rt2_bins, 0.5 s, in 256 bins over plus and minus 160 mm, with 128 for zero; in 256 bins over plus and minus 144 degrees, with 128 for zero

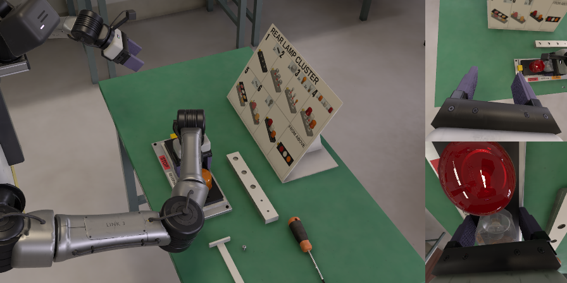R 551 24 863, 0 0 -100, 100 -2 0, 79. L 499 329 1061, 70 -17 -69, -23 -97 0, 66. Base. Camera 169 -932 1979, 30 65 -70, 91 -41 1

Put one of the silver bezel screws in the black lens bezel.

0 128 128 128 128 128 128 5 128 128 128 128 128 128 76 128 128 128
